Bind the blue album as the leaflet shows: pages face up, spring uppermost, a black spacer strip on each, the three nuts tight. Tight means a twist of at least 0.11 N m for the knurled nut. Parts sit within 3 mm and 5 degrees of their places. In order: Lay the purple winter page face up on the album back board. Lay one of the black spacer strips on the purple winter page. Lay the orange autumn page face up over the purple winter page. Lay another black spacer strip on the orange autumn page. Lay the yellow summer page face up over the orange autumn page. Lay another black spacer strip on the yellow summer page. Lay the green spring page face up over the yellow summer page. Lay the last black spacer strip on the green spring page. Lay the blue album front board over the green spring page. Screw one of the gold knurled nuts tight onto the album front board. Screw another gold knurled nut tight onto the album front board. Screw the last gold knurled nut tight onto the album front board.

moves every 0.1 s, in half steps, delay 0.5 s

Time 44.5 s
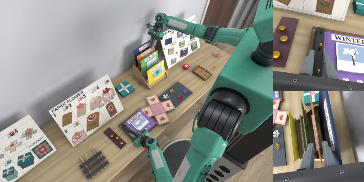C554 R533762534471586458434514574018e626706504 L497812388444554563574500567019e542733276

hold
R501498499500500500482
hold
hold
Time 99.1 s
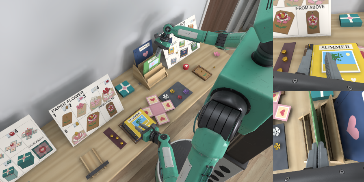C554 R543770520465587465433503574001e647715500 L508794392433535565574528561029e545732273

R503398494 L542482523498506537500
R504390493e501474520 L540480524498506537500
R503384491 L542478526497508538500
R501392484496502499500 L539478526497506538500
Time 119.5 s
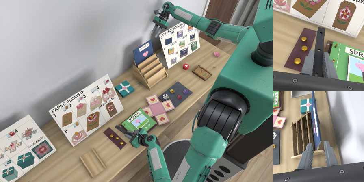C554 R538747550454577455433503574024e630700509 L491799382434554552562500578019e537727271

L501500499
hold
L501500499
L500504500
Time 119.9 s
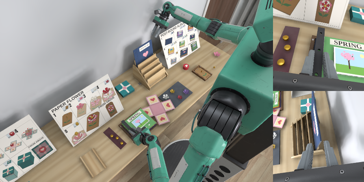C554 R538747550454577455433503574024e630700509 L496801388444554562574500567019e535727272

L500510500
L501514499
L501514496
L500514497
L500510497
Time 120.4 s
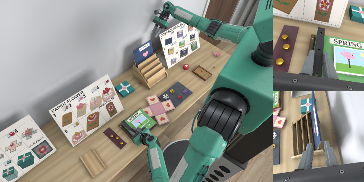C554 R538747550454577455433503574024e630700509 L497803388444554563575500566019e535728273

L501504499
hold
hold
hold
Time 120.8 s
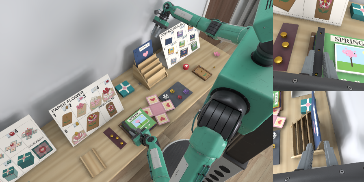C554 R538747550454577455433503574024e630700509 L497806388444554563575500566019e536729274

R493510493 L501500499
R484524488499500501500 L501502499
R480532484
R480532484 L501500499501500499510
R482528481
R488524478
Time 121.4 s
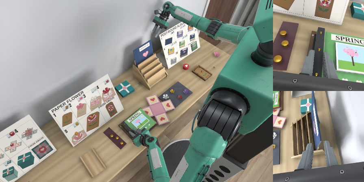C554 R538747550454577455433503574024e630700509 L497807388444554563575500566019e537730274

R502512477
R514502477 L500496497
R519496477 L504480496
R521494475e524518492 L507460496500500503500
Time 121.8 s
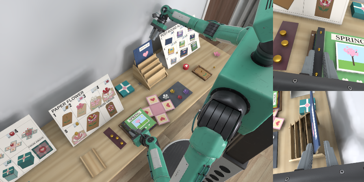C554 R535752548454576455433504574024e626701507 L497807388444554563575500566019e537730274

R518492478e521516492 L514444497500502508500
R515494481500500500476 L521438498499504516500
R510496490 L530452506498504526500
L537474513498504534500
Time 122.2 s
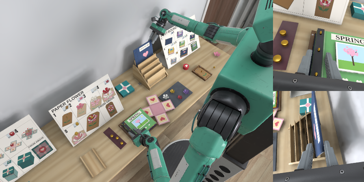C554 R534757543454576455433503574024e628705506 L497807388445554563575499566029e537730274

R501498499 L541484517497506538500e539528517
L543486519497506538500e532524519
L540486519497506538500e530524520
R500496497 L540486519497506538500
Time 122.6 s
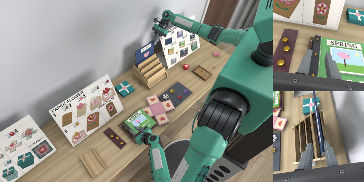C554 R537756539454576455433503574024e635708505 L499797388443551564576504565029e536726270

R501482499 L541486517498506537500
R503462497 L543482519498506537500
R503438497 L543484521497508538500
R503422494 L540482522497508538497
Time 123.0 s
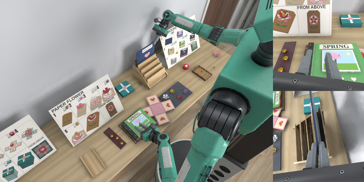C554 R538756539454576455433503574003e635708505 L507792391434538565575525562029e543731272

R503406494 L542482523498506537500
R504396493 L540482524498506537500
R504392493 L539480526498506537500
R503394489499500499500e493472516 L539480526497506538500
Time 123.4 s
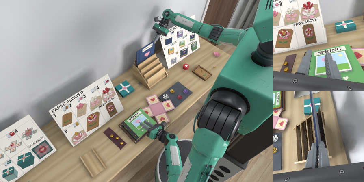C554 R538752539454577455433503574003e636707505 L516789396429520567568546558029e549735277

R499412469491502495500 L540480527497506538500
R494440445484506488500 L539480529498506537500
R490486427478510482500 L539480529498508537500
R486524413474512481500 L539478531497508538500e494510536
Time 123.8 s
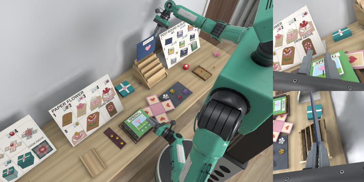C554 R538734539454577455433503574003e639702509 L524786401429503570555564553026e553739282

R488548408471512478500 L539480529497506538500e492510534
R486550407471512478500 L539478531497506538500
R485550408472512477500 L540480530498506537500
R486548410474512478500 L536480529498506534500
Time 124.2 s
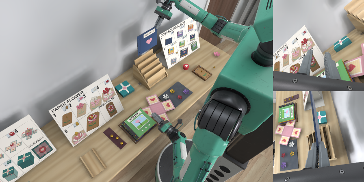C554 R538718535456576453434508575003e638698511 L531782407433488573540577550026e555742289

R485548408471512478500 L530484523498506528500
R485546411473512480500e482542464 L522488515498504520500
R485546411474512478500 L513494507499502513500
R486546410474512478500
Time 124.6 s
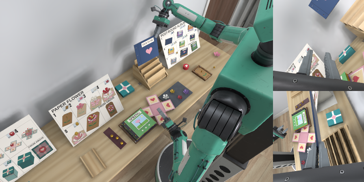C554 R535724515464572441446535576003e637705507 L540778415444471577517587546026e554744296

R486546410471512478500
R485546411471512478500 L501498499
R485546411474512478500
R483546413474512478500
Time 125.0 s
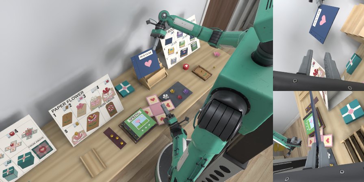C554 R532735497469565431460557572003e635713501 L547775420453462580500590544026e554746300

R484542418474510481500
R487536430477510484500e486534457
R491526445483508486500
R495518462490506490500
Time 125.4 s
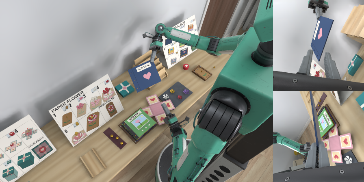C554 R530744481473557422475574563003e632721493 L547774421455461580498590543026e554746301

R498508482496502496500
R501502493
hold
hold
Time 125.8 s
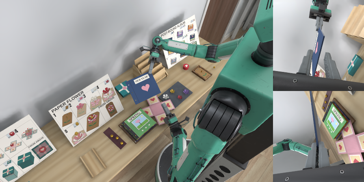C554 R526754462474544414493588548003e630728484 L547774421455461580498590543026e554746301

L493492513
L485484527
L478478540
L477478544
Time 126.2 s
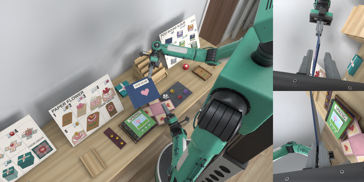C554 R526757457474542413499590544003e630731481 L547774421455461580498590543026e554746301

R501498499497500500500 L476476546
L477476542
L480478536
L484482529
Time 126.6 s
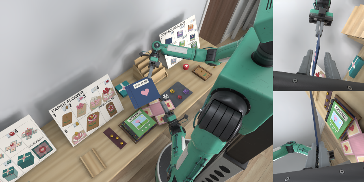C554 R526757457474542413498590544003e630731481 L545773424455461580498590543026e553746303

L492490514
hold
hold
L501498499500500500474
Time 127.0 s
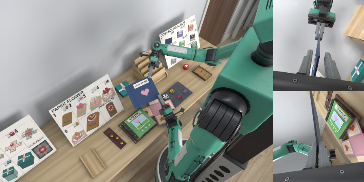C554 R526757457474541412499590543003e629731481 L540768434455461580498590544026e551747308

hold
hold
hold
hold
hold
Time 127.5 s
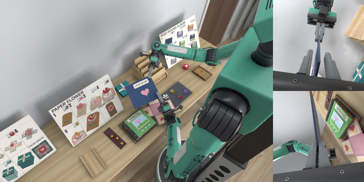C554 R526757457474541412499590543003e630731481 L538766437455461580498590543026e550747311

hold
hold
R501498499500500500521
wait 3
R501496501
R507488515
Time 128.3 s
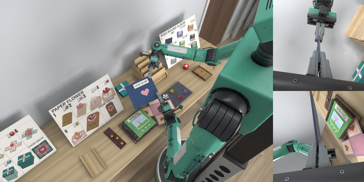C554 R526757457474541413499590543003e630731481 L538766437455461580498590543003e550747311

R514480535501500501516
R518474556504498504500
R520474563507496507500 L501500496
R511486541513490515500 L504506482497498497500
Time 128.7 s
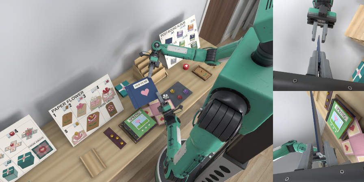C554 R526757457474541412499590543024e629731481 L538767437454461580499590543003e550747311

R499506513520486522500 L503512462493494496500e505496469
R493518490522482526500 L501520438484490493500
R490520485523482528500 L495528421477486489500
R490520485523482525500 L488532420473482488500
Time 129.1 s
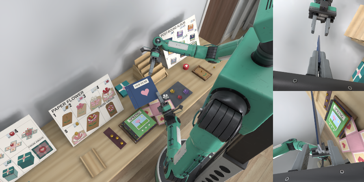C554 R528753466474542413497590544040e631728484 L538766437454461580499590543003e550747311

R490520485523480525500 L480532428471480487500
R491522489523478525500 L471540437471480487500
R491522489523478525500 L470552447474480489500
R491520489525478523500e489502495 L479570461480486492500e518500495
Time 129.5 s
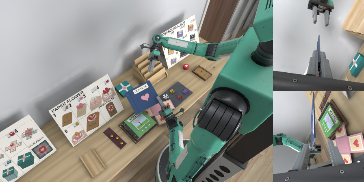C554 R528755469476549416477581554040e630726487 L538770428449470581501594535003e552746304

R493520487523478522500 L489582476489492495500e505506518
R491520489522478521500 L495572490496496499500e498510528
R491520489522476521500 L500552497497498500500
R491518489522474521500 L500526500
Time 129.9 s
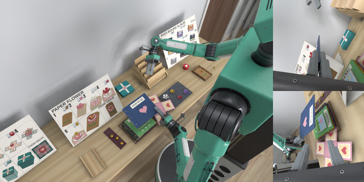C554 R526759466478558422455565561040e628726487 L534778414436492576507598516003e561743289

R493518490522474521500 L501508499
R494518489523474519500
R494518489523474519500
R493518490522472518500
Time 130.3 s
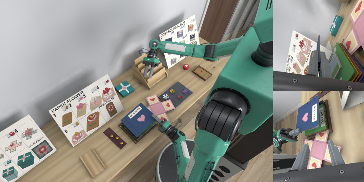C554 R523764464479567429436546562040e627726486 L531794410432500573509599509003e563744291

R493518490520470516500
R491518492520470516500
R493518490522472515500
R493518490522470515500
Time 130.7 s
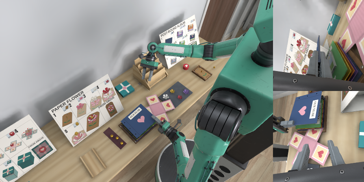C554 R522768462482575437419526553040e624725486 L531796410431501573510599509003e563745292

R494516489520468514500
R494516492520470514500
R493518490520468514500
R493518490520468511500
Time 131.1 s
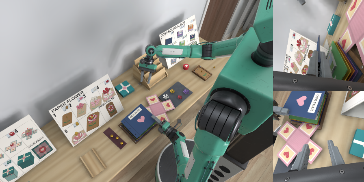C554 R520772460484582445407508537040e622724486 L531796410431501573510599509003e563745292

R493516490519468509500
R493516493519468509500e479496494
R494518492519466509500e477498492
R493518490520466508500
